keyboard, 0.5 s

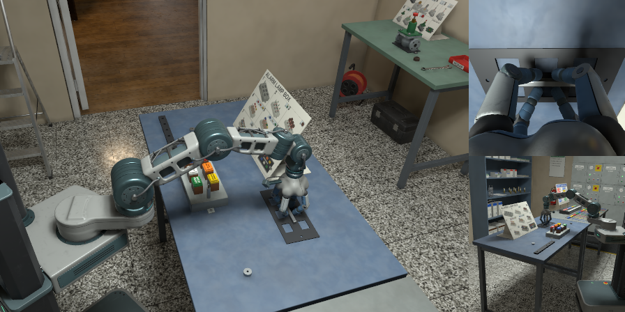R 225 1021 1064, 0 100 0, 48 0 88, 30, tips 0 -24 158, 25 0 157, 0 25 157, -25 0 157. Base. Camera 1045, 2 60 80, 100 -3 0

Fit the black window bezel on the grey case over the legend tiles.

> f2 x28 thumb 0 9 -6 index -14 0 -9 middle 0 -13 -9 ring 13 0 -9
